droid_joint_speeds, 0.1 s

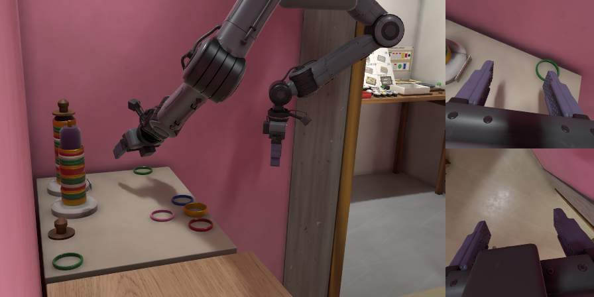R joints -55 9 -13 118 11 -63 5, 80 -215 39, 0 0 -100, 0 -100 0, 94. L joints 27 33 -78 87 4 -16 -136, 479 20 99, 58 -57 -57, -70 -71 0, 72. Torso joints 615. Base. Camera 28 1309 519, 14 -95 -29, -99 -15 3

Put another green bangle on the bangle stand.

[0.01, 0.00, 0.00, 0.00, 0.00, -0.01, 0.00, 0.00, 0.33, -0.53, -0.19, -0.76, -0.48, 0.61, -0.13, 0.23, 0.000, 0.000, 0.000, 0.00]
